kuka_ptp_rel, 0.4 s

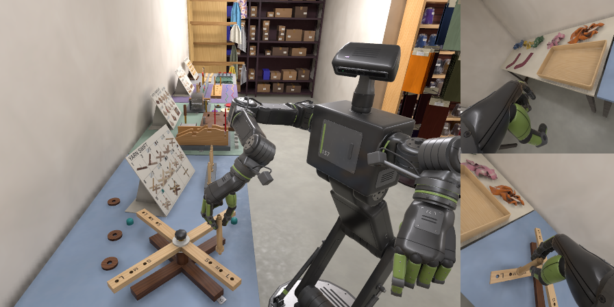R joints 102 2 -97 73 -115 84 -91, 580 51 277, 1 1 -100, 96 -27 1, 8, tips 15 36 124, 23 60 125, 6 58 125, -10 43 56, -22 42 51. L joints 75 78 -43 111 68 -99 48, 441 440 372, 0 -1 -100, -90 -43 0, 38, tips 15 -11 114, 15 -83 115, 6 -43 74, -10 -40 66, -21 -39 59. Torso joints 461. Base. Camera 880 615 772, -46 -79 -42, -87 50 1

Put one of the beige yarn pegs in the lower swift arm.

R: PTP_REL {A1 -2.55, A2 -0.34, A3 -1.86, A4 0.27, A5 -2.21, A6 -2.19, A7 1.78}
R: GRIP(0.0)
R: SET_index({index_x -0.1, index_y -1.1, index_z -0.5})
R: SET_middle({middle_x 0.2, middle_y 0.5, middle_z 1.0})
L: PTP_REL {A1 -0.13, A2 0.22, A3 0.02, A4 -0.08, A5 0.11, A6 0.26, A7 -0.13}
L: GRIP(38.1)
